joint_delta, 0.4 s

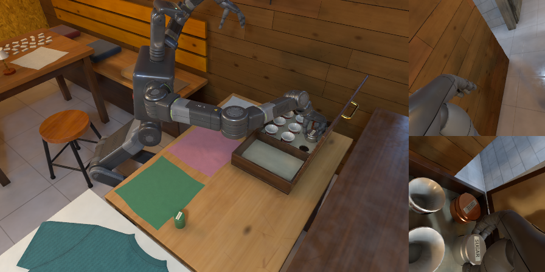R joints 101 32 -94 63 -111 56 -161, 723 -242 68, 6 -21 -98, 97 26 0, 46, tips 16 18 124, 24 79 125, 6 78 125, -10 42 56, -22 41 51. L joints 148 67 -91 108 97 -98 42, 420 320 350, 0 0 -100, -100 0 0, 96, tips 15 12 123, 21 -106 124, 4 -106 125, -13 -107 122, -28 -104 102. Torso joints 188. Base. Camera 210 -1150 899, 2 75 -67, 100 -5 -2

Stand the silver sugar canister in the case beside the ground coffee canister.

R496500499500497496502485t500510499i499494499m500495499r500501500l500500500 B500500500
